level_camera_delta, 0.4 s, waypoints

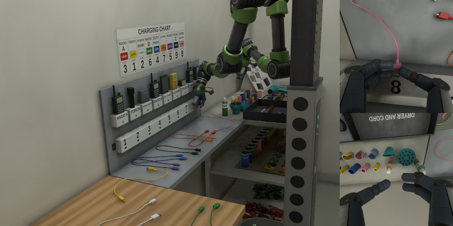R 428 429 2207, -20 97 11, -48 0 -88, 21, tips 0 -20 130, 12 18 131, -12 18 131. L 131 542 1987, -13 98 13, -52 4 -86, 8, tips 0 12 127, 12 -13 130, -12 -13 132. Base. Camera 646, -2 27 96, 100 6 0

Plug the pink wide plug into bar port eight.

R500500500500500501500t500499500i500501500m500500500 L497500501503500498492t500489493i500509495m500511495 B500500500
